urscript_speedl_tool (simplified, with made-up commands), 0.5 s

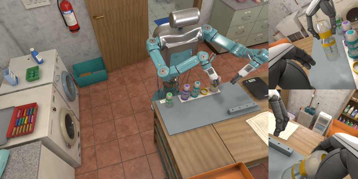R 493 952 822, 31 95 7, 22 0 -98, 39, tips 16 19 124, 21 72 125, 4 73 125. L 650 948 837, -15 97 17, 76 1 65, 70, tips 15 -4 125, 21 -89 125, 5 -89 125. Base. Camera 2063, -7 76 64, 100 9 0

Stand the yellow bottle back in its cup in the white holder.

right: speedl(in_tool([0.027, -0.049, 0.028, 0.02, -0.54, -0.08]), a=5)
right: rq_move(192)
right: set_thumb([0.000, 0.000, 0.000])
right: set_index([0.000, 0.000, 0.000])
right: set_middle([0.000, 0.000, 0.000])
left: speedl(in_tool([-0.038, 0.039, 0.027, -0.09, -0.31, 0.65]), a=5)
left: rq_move(69)
left: set_thumb([0.000, 0.000, 0.000])
left: set_index([0.000, 0.000, 0.000])
left: set_middle([0.000, 0.000, 0.000])
set_base([0.000, 0.000, 0.000])
